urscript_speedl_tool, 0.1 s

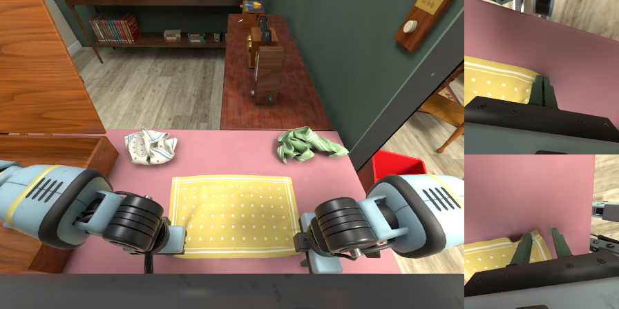R 178 521 98, -1 100 0, -1 0 -100, 38. L -156 520 102, 1 100 0, -100 1 0, 2. Base. Head 0 52. Camera 537, 0 79 62, 100 0 0

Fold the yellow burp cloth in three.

speedl(in_tool([0.000, 0.000, 0.000, 0.00, 0.00, 0.00]), a=5) # right
rq_move(167) # right
speedl(in_tool([0.000, 0.000, 0.000, 0.00, 0.00, 0.00]), a=5) # left
rq_move(249) # left
set_base([0.000, 0.000, 0.00])
set_head([0.00, 0.00])
